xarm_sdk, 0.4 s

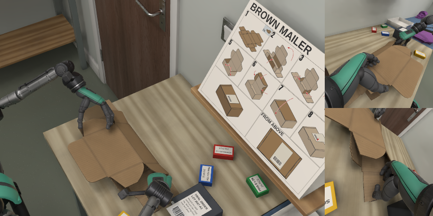R 525 -218 798, 2 1 -100, 49 87 2, 18, tips 17 24 106, 17 70 107, 6 44 74, -10 40 66, -22 39 60. L 465 90 882, -38 -57 -72, -88 47 10, 79, tips 15 0 124, 21 -94 125, 4 -94 125, -12 -94 122, -27 -96 107. Base. Camera 153 -888 2083, 34 57 -74, 85 -52 -1
right.set_servo_cartesian([524.8, -217.9, 798.4, 179.0, 0.9, 150.5])
right.set_gripper_position(162)
right.move_thumb(16.8, 23.8, 106.2)
right.move_index(16.8, 70.4, 107.5)
right.move_middle(6.4, 43.7, 74.2)
right.move_ring(-9.7, 40.4, 65.9)
right.move_little(-21.6, 39.1, 59.7)
left.set_servo_cartesian([465.4, 90.4, 882.5, 172.4, -43.0, -112.7])
left.set_gripper_position(702)
left.move_thumb(15.3, 0.3, 124.5)
left.move_index(20.8, -94.0, 125.3)
left.move_middle(4.3, -94.2, 125.3)
left.move_ring(-11.6, -94.3, 121.8)
left.move_little(-27.5, -95.6, 106.7)
base.move(0.0, 0.0, 0.0)

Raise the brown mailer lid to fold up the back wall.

right.set_servo_cartesian([524.4, -218.3, 784.1, 179.4, 0.5, 150.7])
right.set_gripper_position(199)
right.move_thumb(15.8, 20.9, 109.2)
right.move_index(15.9, 73.6, 110.6)
right.move_middle(5.9, 43.7, 74.3)
right.move_ring(-9.8, 40.5, 66.3)
right.move_little(-20.9, 39.0, 59.7)
left.set_servo_cartesian([468.6, 91.5, 876.7, 170.1, -43.2, -110.6])
left.set_gripper_position(703)
left.move_thumb(15.4, 0.4, 124.4)
left.move_index(20.8, -94.3, 125.4)
left.move_middle(4.1, -94.3, 125.3)
left.move_ring(-18.5, -91.0, 121.8)
left.move_little(-27.4, -95.8, 107.2)
